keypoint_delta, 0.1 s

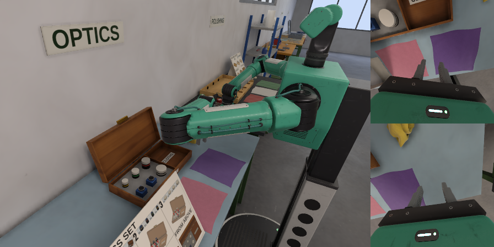R 286 656 1249, -1 100 0, 57 1 82, 50. L 121 623 955, 0 100 0, 77 0 63, 34. Base. Camera 829, 3 48 88, 100 -6 0

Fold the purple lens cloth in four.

R499500500501501501501501501 L499500500501500501501501501 B466484489
